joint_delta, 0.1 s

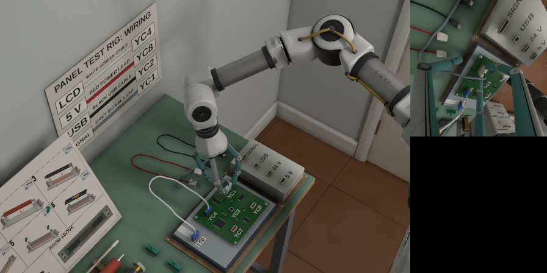R joints 99 32 -119 76 -66 79 44, 532 -139 57, -26 2 -97, -96 13 26, 51, tips 0 -51 199, 17 15 201, -16 14 201. Torso joints 385. Base. Camera 142 731 1437, 29 -56 -78, -89 -46 0

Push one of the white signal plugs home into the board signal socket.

R496499500495502501496497t500500500i467496489m533497489 B500500500
